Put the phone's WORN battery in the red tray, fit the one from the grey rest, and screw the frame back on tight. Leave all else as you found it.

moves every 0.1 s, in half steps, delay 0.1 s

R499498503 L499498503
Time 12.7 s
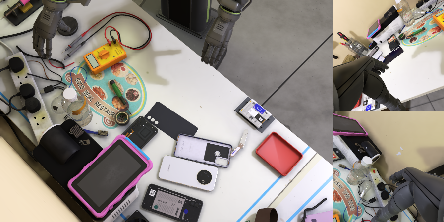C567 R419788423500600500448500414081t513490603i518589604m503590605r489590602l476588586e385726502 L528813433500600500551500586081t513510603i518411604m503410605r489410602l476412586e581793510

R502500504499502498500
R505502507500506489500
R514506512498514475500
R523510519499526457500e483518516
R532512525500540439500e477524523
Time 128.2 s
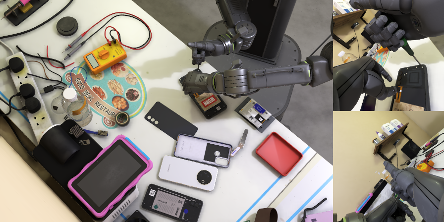C567 R514812416464491407408490537000t558578567i519536550m504535544r490535540l477533546e532817518 L512836411481598507592521468006t512474604i513448606m505464563r492466556l482467550e614795412

R501504502
R501504502
R499504503
hold
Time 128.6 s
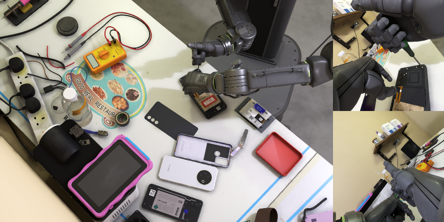C567 R514813416464491407408490537000t558578567i519536550m504535544r490535540l477533546e531817518 L512836411481598507592521468006t512474604i513448606m505464563r492466556l482467550e614795412

hold
R501502502
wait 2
R501498502
R501494502
hold
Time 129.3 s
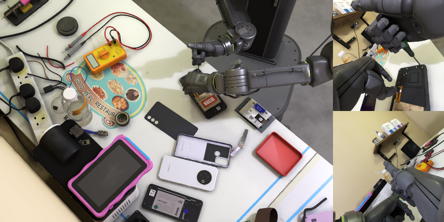C567 R514813416464491407408490537000t558578567i519536550m504535544r490535540l477533546e532817518 L512836411481598507592521468006t512474604i513448606m505464563r492466556l482467550e614795412

R499494503
hold
R499496503
R499498503
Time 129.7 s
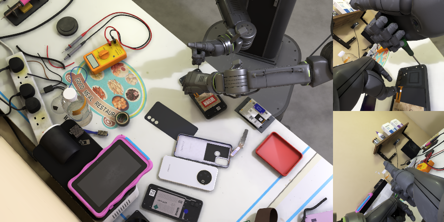C567 R514812416464491407408490537000t558578567i519536550m504535544r490535540l477533546e532817518 L512836411481598507592521468006t512474604i513448606m505464563r492466556l482467550e614795412

R501502502
hold
R501504502
R501504502
R501504502
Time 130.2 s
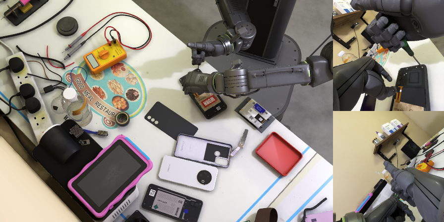C567 R514813416464491407408490537000t558578567i519536550m504535544r490535540l477533546e531817518 L512836411481598507592521468006t512474604i513448606m505464563r492466556l482467550e614795412

hold
hold
R499498503
R499494503
hold
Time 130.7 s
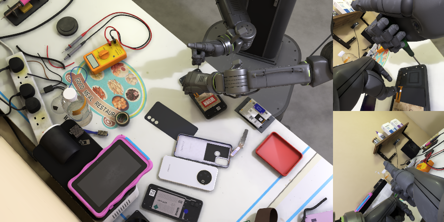C567 R514813416464491407408490537000t558578567i519536550m504535544r490535540l477533546e531817518 L512836411481598507592521468006t512474604i513448606m505464563r492466556l482467550e614795412

R501494502
hold
R501496502
R501498502
R501500502
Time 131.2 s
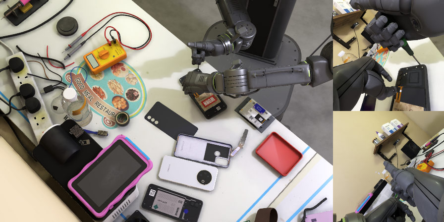C567 R514812416464491407408490537000t558578567i519536550m504535544r490535540l477533546e532817518 L512836411481598507592521468006t512474604i513448606m505464563r492466556l482467550e614795412

R501504502
hold
R501504502
R501504502
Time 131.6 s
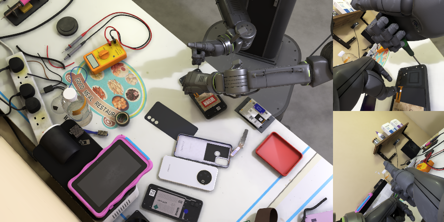C567 R514813416464491407408490537000t558578567i519536550m504535544r490535540l477533546e532817518 L512836411481598507592521468006t512474604i513448606m505464563r492466556l482467550e614795412

hold
hold
R499498503
R499494503
R499492503
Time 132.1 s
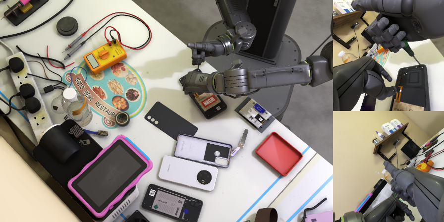C567 R514813416464491407408490537000t558578567i519536550m504535544r490535540l477533546e532817518 L512836411481598507592521468006t512474604i513448606m505464563r492466556l482467550e614795412

hold
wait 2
R500500500
hold
R501502502
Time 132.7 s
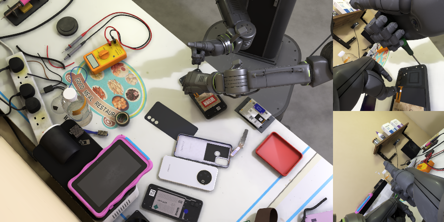C567 R514812416464491407408490537000t558578567i519536550m504535544r490535540l477533546e532817518 L512836411481598507592521468006t512474604i513448606m505464563r492466556l482467550e614795412

R501504502
R501506502
hold
R501502502
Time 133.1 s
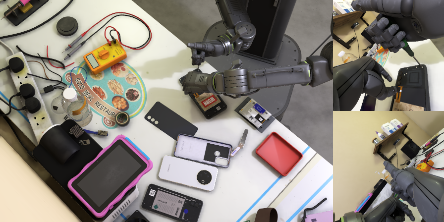C567 R514813416464491407408490537000t558578567i519536550m504535544r490535540l477533546e531817518 L512836411481598507592521468006t512474604i513448606m505464563r492466556l482467550e614795412

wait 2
R501498502
R501494502
R501492502
hold
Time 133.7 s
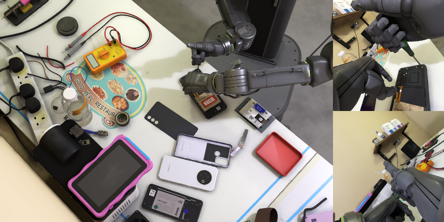C567 R514813416464491407408490537000t558578567i519536550m504535544r490535540l477533546e532817518 L512836411481598507592521468006t512474604i513448606m505464563r492466556l482467550e614795412

hold
hold
hold
R499502503
hold
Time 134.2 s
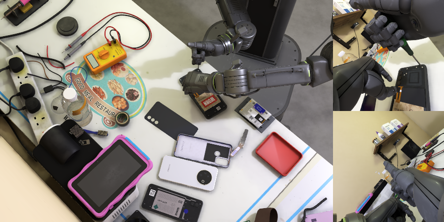C567 R514812416464491407408490537000t558578567i519536550m504535543r490535540l477533546e532816518 L512836411481598507592521468006t512474604i513448606m505464563r492466556l482467550e614795412

R501504502
R501504502
R501504502
hold
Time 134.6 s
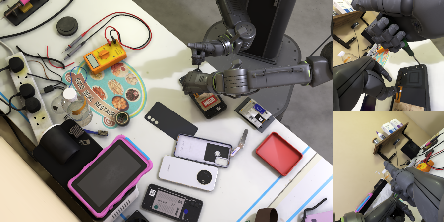C567 R514813416464491407408490537000t558578567i519536550m504535543r490535540l477533546e532817518 L512836411481598507592521468006t512474604i513448606m505464563r492466556l482467550e614795412

hold
R501504502
R502506504
R503506503500492500500
R508506503498482501500
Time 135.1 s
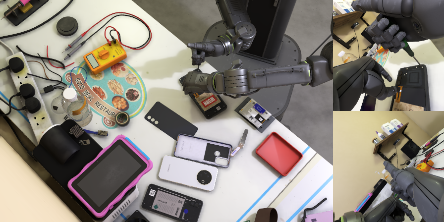C567 R514813416464491407408489537000t558578567i519536550m504535544r490535540l477533546e531816518 L513836411481598507592521468006t512474604i513448606m505464563r492466556l482467550e614795412

R510506502498470501500
R514506503498460501500
R517506504498452501500e420494538
R519506505497444499500e400490535
